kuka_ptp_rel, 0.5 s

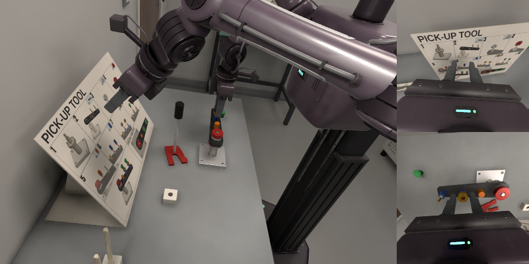R joints 136 18 -133 129 -45 19 -162, 353 -84 126, 0 0 -100, 10 99 0, 33. L joints 114 41 -102 93 -62 -2 -56, 649 142 282, 57 -21 -79, -35 -94 0, 30. Torso joints 739. Base. Camera 569 608 584, -18 -77 -62, -98 11 14

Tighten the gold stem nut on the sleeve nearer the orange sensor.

R: PTP_REL {A1 0.28, A2 -0.30, A3 -0.44, A4 -0.01, A5 0.61, A6 0.05, A7 -5.93}
R: GRIP(0.0)
